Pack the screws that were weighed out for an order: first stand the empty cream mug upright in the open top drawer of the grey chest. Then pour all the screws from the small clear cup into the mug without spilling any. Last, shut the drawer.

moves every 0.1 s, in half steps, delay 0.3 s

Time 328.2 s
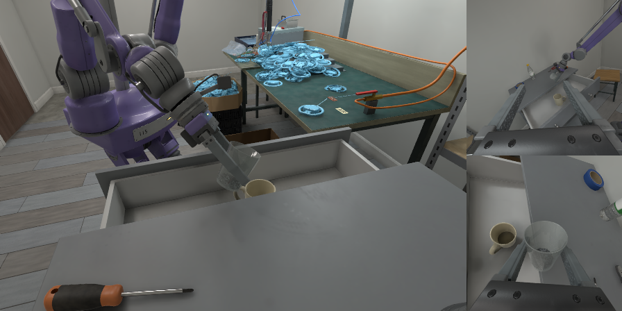C534 R499584355554580473501468405059e404479430 L541502475474518405407521529080e455479524

R493562523486496533500
R496564518487496531500
R498562513490496524500
R499554511495496515500
R499532506
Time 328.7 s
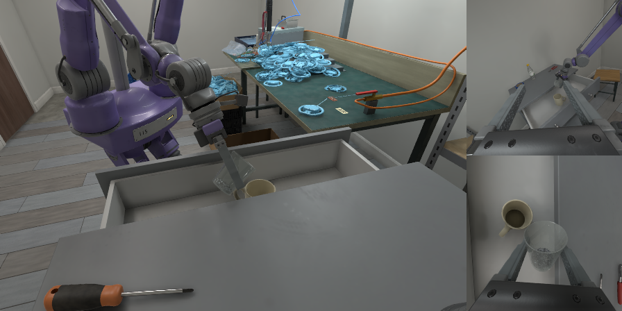C534 R496598362533588465515459410059e413483429 L541502474474518405407521529080e455479524

R499512502499500502500
hold
hold
R500498500
hold
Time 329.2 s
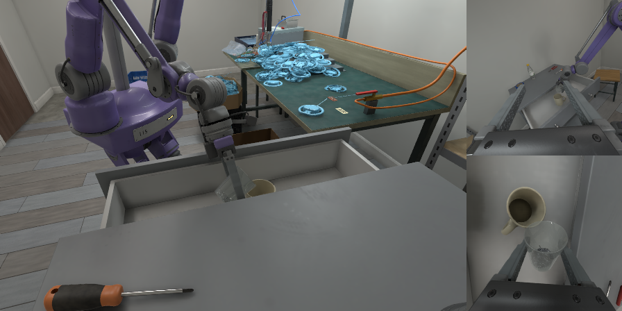C534 R496608364525589462521457412059e418487427 L541502474474518405407521529080e455479524

hold
hold
R500498500496500509500
R500498500491500518500
R502498501486500524500
R504498502483500530500
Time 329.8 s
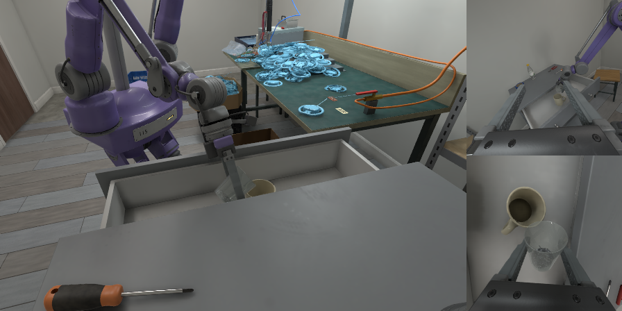C534 R496608364524589462521457412059e418487427 L541502474474518405407521529080e455479524

R503496504482500531500
R503494504481500533500
R504492502481500533500
R505492503481500533500
R505492503482500531500
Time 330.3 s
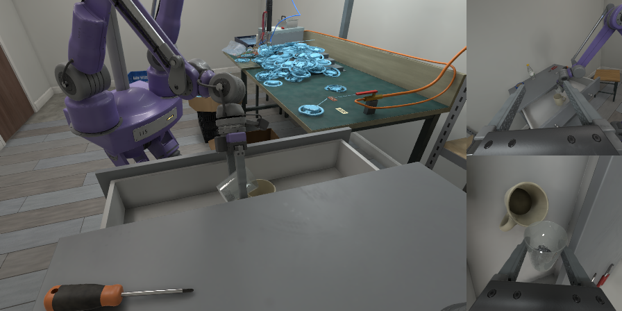C534 R496607364502586449533451419059e426491428 L541502474474518405407521529080e455479524

R505492503483500530500
R505492503484500528500
R505492503485500526500
R504494502487500522500
R504494502490500520500
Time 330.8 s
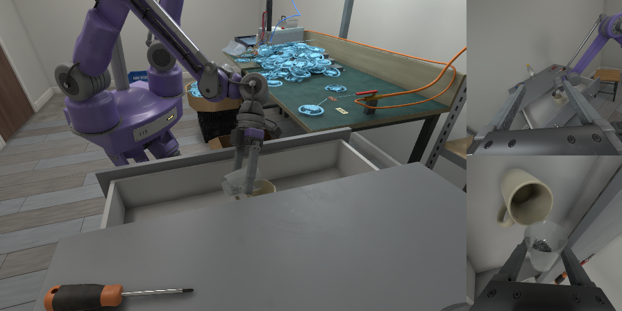C534 R498605365479574436547450427059e436499430 L541502474474518405407521529080e455479524

R504494502491500518500
R505492503489500517500
R506492505488500519500
R506492505490500520500
R507494504490500520500
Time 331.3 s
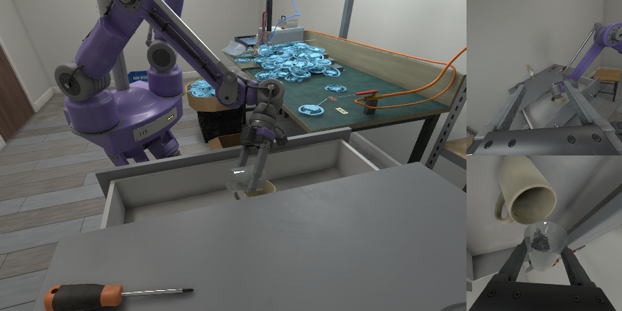C534 R499603365466561429557453432059e443506431 L541502474474518405407521529080e455479524

R507494504489500517500
R507494504489500517500
R507494504489500517500
R505494503492500516500
R504496502494500513500
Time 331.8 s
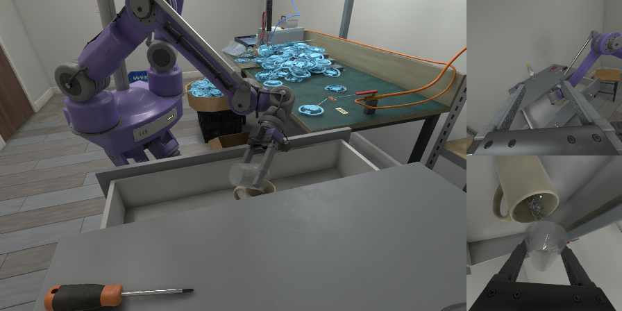C534 R501601366456545423565457437059e449514432 L541502474474518405407521529080e455479524

R502498501496500507506
hold
hold
hold
hold
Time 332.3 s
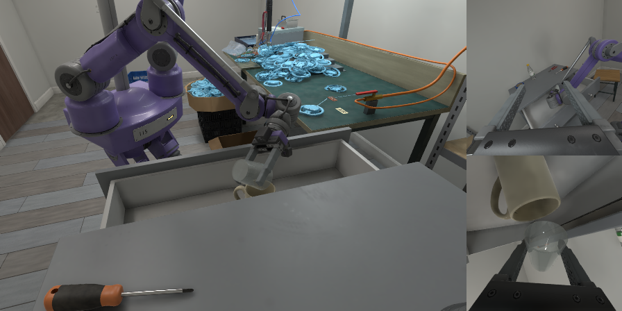C534 R501600367452537421569460439059e452518433 L541502474474518405407521529080e455479524

hold
R501482494502500492500
R501464489505502485500
R502460487512502477500
R504466488515500470500
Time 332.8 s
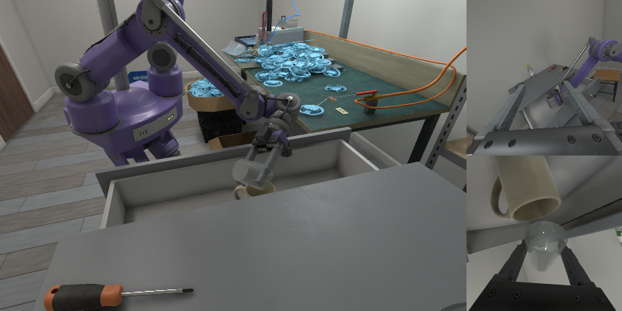C534 R502600367452538421569460439059e451517432 L541502474474518405407521529080e455479524

R504472488515500465500
R504474487516502463500
R504476484516502463500
R504476482515502465500
R504478482515500465500
